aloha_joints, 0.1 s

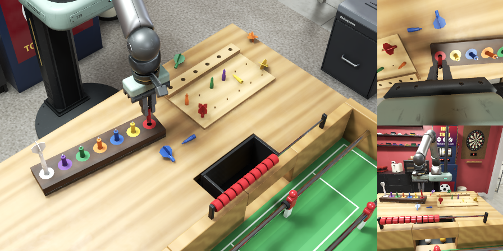R joints 11 44 -3 84 3 51 -7, 622 -138 94, 0 0 -100, -15 -99 0, 10. Torso joints 517. Base. Camera 1377 -716 1130, -47 45 -76, 68 73 1
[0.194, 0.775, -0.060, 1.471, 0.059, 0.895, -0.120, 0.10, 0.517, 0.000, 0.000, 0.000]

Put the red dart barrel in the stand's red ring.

[0.195, 0.784, -0.060, 1.473, 0.060, 0.883, -0.120, 0.00, 0.517, 0.000, 0.000, 0.000]
